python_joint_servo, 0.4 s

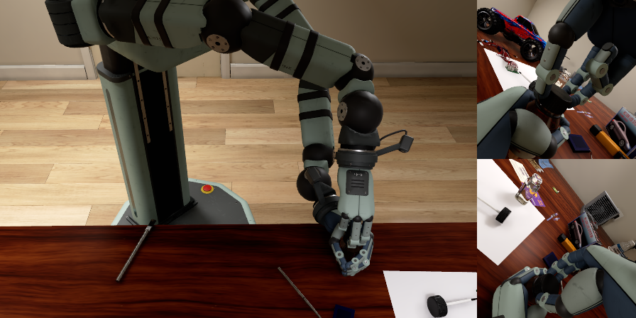R joints 102 -21 25 37 67 -26 24, 645 -93 86, 1 0 -100, 61 -79 0, 23, tips 13 20 104, 20 56 105, 5 56 105, -8 35 48. L joints 69 -6 46 43 -32 33 13, 664 -127 42, 43 -90 -10, -90 -43 0, 0, tips 13 -32 100, 17 -38 101, 4 -34 99, -9 -36 98. Torso joints 653. Camera 844 -570 659, -54 54 -65, 71 70 -1
right.servo_j([1.772, -0.368, 0.434, 0.643, 1.171, -0.448, 0.413])
right.gripper.move(0.023)
right.move_thumb(0.013, 0.020, 0.104)
right.move_index(0.020, 0.056, 0.105)
right.move_middle(0.005, 0.056, 0.105)
right.move_ring(-0.008, 0.035, 0.048)
left.servo_j([1.199, -0.100, 0.808, 0.748, -0.551, 0.568, 0.232])
left.gripper.move(0.000)
left.move_thumb(0.013, -0.032, 0.100)
left.move_index(0.017, -0.038, 0.101)
left.move_middle(0.004, -0.034, 0.099)
left.move_ring(-0.009, -0.036, 0.098)
torso.move(0.653)

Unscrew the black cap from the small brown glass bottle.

right.servo_j([1.772, -0.371, 0.430, 0.637, 1.172, -0.453, 0.411])
right.gripper.move(0.009)
right.move_thumb(0.016, 0.049, 0.093)
right.move_index(0.017, 0.040, 0.100)
right.move_middle(0.005, 0.042, 0.099)
right.move_ring(-0.008, 0.036, 0.047)
left.servo_j([1.199, -0.099, 0.808, 0.749, -0.552, 0.569, 0.231])
left.move_thumb(0.017, -0.056, 0.089)
left.move_index(0.015, -0.015, 0.084)
left.move_middle(0.005, -0.033, 0.098)
left.move_ring(-0.009, -0.034, 0.098)
